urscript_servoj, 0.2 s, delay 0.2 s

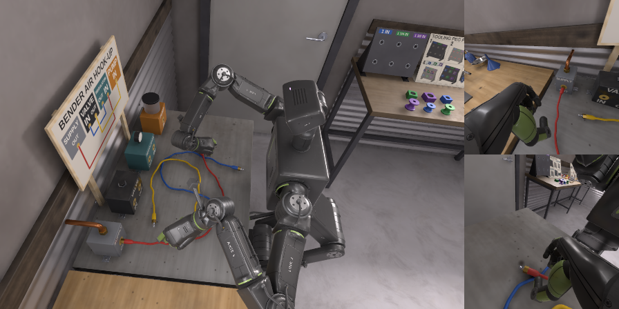R joints 115 12 -126 94 -51 101 51, 383 -155 934, 14 -35 -92, -93 -37 0, 26, tips 16 17 108, 17 73 108, 6 44 74, -10 40 66, -22 39 60. L joints 95 80 -70 136 67 -91 105, 419 305 1052, 31 -31 -90, -71 -70 0, 12, tips 17 -27 107, 17 -66 108, 6 -44 74, -10 -40 66, -22 -39 60. Torso joints 362. Base. Camera 276 686 1911, -2 -64 -76, -99 -7 9
servoj([2.0155, 0.2099, -2.1936, 1.6449, -0.8915, 1.7691, 0.8982]) # right
rq_move(185) # right
set_thumb([0.016, 0.017, 0.108]) # right
set_index([0.017, 0.073, 0.108]) # right
set_middle([0.006, 0.044, 0.074]) # right
set_ring([-0.010, 0.040, 0.066]) # right
set_little([-0.022, 0.039, 0.060]) # right
servoj([1.6530, 1.3971, -1.2146, 2.3719, 1.1710, -1.5851, 1.8381]) # left
rq_move(222) # left
set_thumb([0.017, -0.027, 0.107]) # left
set_index([0.017, -0.066, 0.108]) # left
set_middle([0.006, -0.044, 0.074]) # left
set_ring([-0.010, -0.040, 0.066]) # left
set_little([-0.022, -0.039, 0.060]) # left
set_torso([0.362])
set_base([0.000, 0.000, 0.0000])

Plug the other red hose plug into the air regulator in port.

servoj([1.9775, 0.1990, -2.2083, 1.6413, -0.9194, 1.7386, 0.9053]) # right
rq_move(208) # right
set_thumb([0.016, 0.027, 0.104]) # right
set_index([0.018, 0.065, 0.105]) # right
set_middle([0.006, 0.044, 0.073]) # right
set_ring([-0.010, 0.040, 0.065]) # right
set_little([-0.021, 0.039, 0.059]) # right
rq_move(221) # left
set_index([0.017, -0.066, 0.107]) # left
set_ring([-0.010, -0.040, 0.065]) # left
set_little([-0.021, -0.039, 0.059]) # left
